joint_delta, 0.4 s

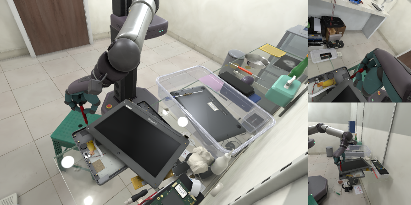R joints 36 77 -32 21 -8 83 101, 504 -565 97, 5 -12 -99, -79 -62 3, 1, tips 18 35 106, 19 55 108, 7 45 63, -11 43 56, -22 42 51. Torso joints 693. Camera 878 -664 503, -48 53 -70, 65 75 12

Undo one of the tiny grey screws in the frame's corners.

R499501500502500497501499t501506497i501495497m500500500r500500500l500500500
